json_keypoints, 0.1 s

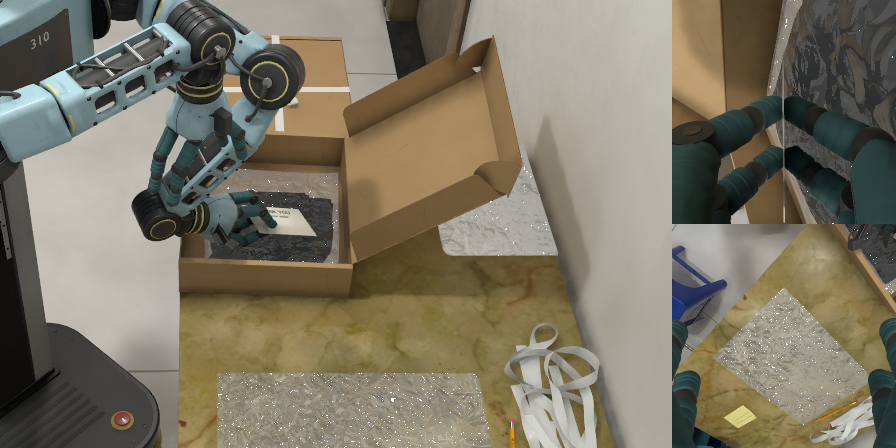R 406 72 424, 0 0 -100, 0 100 0, 112, tips 19 -66 131, 19 66 131, -19 66 131, -19 -66 131. L 312 330 70, 34 84 -42, -16 -39 -91, 0, tips 19 5 130, 19 -7 131, -19 -6 130, -19 6 130. Camera 1192 -725 1453, -40 58 -71, 76 64 9
{"right": {"points": [405.9, 72.4, 543.8, 405.7, 6.3, 424.0, 405.8, 138.0, 423.7], "thumb": [18.6, -65.8, 131.2], "index": [18.6, 65.7, 131.2], "middle": [-18.6, 65.7, 131.2], "ring": [-18.6, -65.7, 131.2]}, "left": {"points": [271.4, 228.8, 120.1, 310.3, 326.0, 60.6, 313.4, 333.8, 78.7], "thumb": [18.5, 5.4, 129.9], "index": [18.6, -6.5, 130.5], "middle": [-18.6, -6.1, 130.3], "ring": [-18.6, 6.0, 130.0]}}

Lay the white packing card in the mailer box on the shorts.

{"right": {"points": [405.8, 72.4, 543.8, 405.7, 6.4, 423.9, 405.8, 138.1, 423.7]}, "left": {"points": [270.8, 228.1, 122.8, 309.2, 322.5, 58.7, 312.7, 331.0, 76.4], "thumb": [18.5, 6.4, 129.9], "index": [18.6, -5.5, 130.5], "middle": [-18.6, -5.1, 130.3], "ring": [-18.6, 7.0, 130.0]}}
